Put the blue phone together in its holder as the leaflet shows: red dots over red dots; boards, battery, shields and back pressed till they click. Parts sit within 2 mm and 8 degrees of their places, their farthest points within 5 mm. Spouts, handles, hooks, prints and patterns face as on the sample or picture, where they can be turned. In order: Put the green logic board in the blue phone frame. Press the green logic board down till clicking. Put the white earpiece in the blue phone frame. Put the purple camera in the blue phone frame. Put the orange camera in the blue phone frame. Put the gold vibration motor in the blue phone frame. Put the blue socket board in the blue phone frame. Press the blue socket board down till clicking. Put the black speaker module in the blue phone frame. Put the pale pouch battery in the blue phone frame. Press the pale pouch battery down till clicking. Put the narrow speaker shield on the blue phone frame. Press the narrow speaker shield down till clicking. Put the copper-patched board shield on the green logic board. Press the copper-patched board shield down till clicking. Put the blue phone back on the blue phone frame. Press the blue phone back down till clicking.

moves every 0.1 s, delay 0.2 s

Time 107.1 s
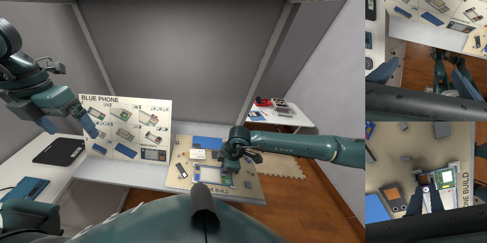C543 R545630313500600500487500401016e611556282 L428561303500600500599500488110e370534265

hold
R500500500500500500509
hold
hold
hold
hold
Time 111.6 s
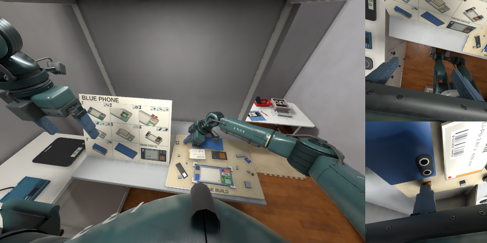C543 R504630352443582508487500401000e585571293 L428562303500600500599500488110e370534265

R501494503500501499523
R500492501497505499500
R501493501494509497500
R501496501491514495500
R501497501488519493500
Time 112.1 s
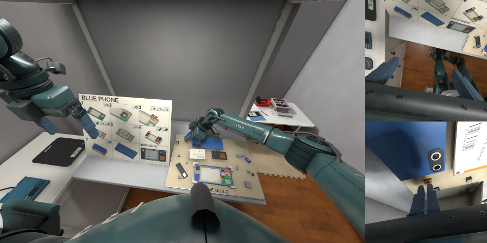C543 R505628354444582508484498401011e584570294 L428562303500600500599500488110e370534264

R501498501486523492500
R502498501485526491500
R501499501486527491500
R501500501487528491500
R501500501488529491500
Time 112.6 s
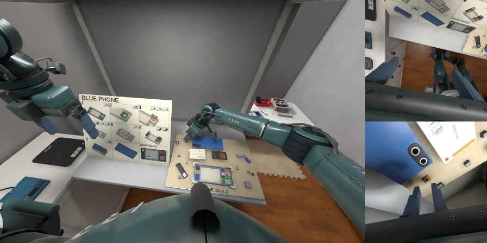C543 R505626355457590506449482416023e580564298 L428561303500600500599500488110e371534265

R502500501489529490500
R502500502490529490500
R501501502492530490500
R501501501493531490500
R501501501494530490500
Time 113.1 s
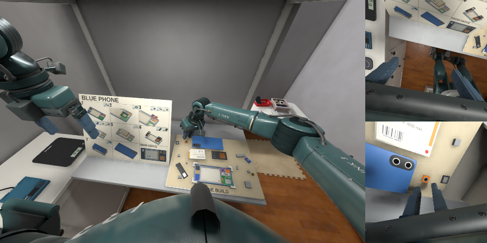C543 R506626356476597503411480458023e571559301 L428562303500600500599500488110e370534265

R502502501495528490500
R501502501497525491500
R501503501498519493500
R501503501499514495500
hold
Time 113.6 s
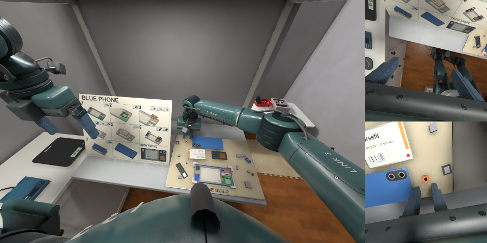C543 R507627356495600501401495511023e561557303 L428562303500600500599500488110e371534264

R500500500500502499500
R500500500
hold
hold
R498502498500496500500
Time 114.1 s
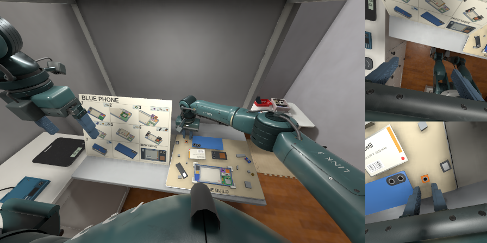C543 R507628356500600500403500524023e558557303 L428562303500600500599500488110e370534265

R497504497500493500500
R497507497
R499508499
R500507500
R500505500
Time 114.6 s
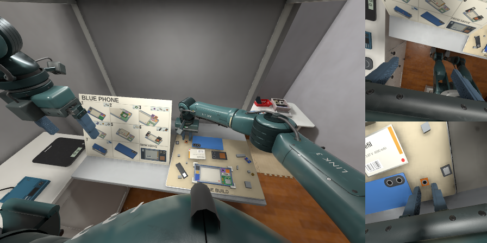C543 R506630355500600500402500517023e557558303 L428562303500600500599500488110e370534264

hold
hold
hold
R501500500500499500490
hold
hold
